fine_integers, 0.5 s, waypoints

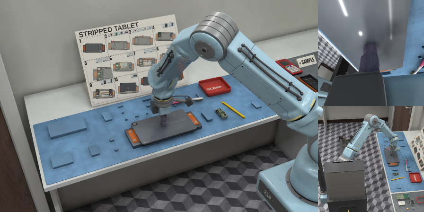R 342 -455 38, 0 0 -100, -8 -100 0, 0. Base. Camera 740 480 877, -30 -74 -60, -92 39 -2
34198,-45503,3813,-31381,1335,-39,0,0,0,0

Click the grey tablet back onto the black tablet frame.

34197,-45516,2201,-31376,1340,-35,0,-12,0,-4
